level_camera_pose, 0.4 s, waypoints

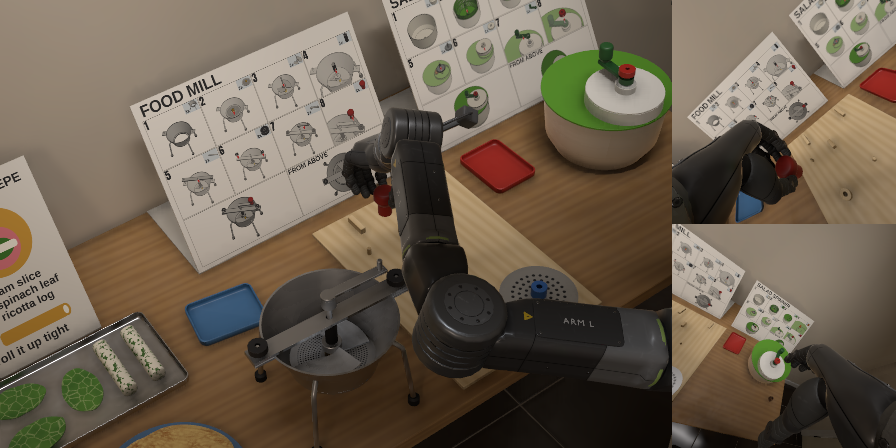R 459 908 1306, 0 100 0, -41 0 91, 96, tips 15 -12 123, 21 106 124, 4 106 125, -13 107 122, -28 104 102. L 7 1155 1253, 0 100 1, 47 1 -88, 26, tips 15 -27 124, 21 -67 126, 3 -68 125, -12 -62 121, -28 -63 109. Base. Camera 1350, -4 70 72, 100 6 0
R615727576500600500459500591096t500500500i500500500m500500500r500500500l500500500 L502789563500600501547501412026t500500500i500500500m500500500r500500500l500500500 B500500500

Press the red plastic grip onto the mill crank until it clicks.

R615727577500600500459500591096 L500769534501600501547500412011t501487497i499509498m501504499
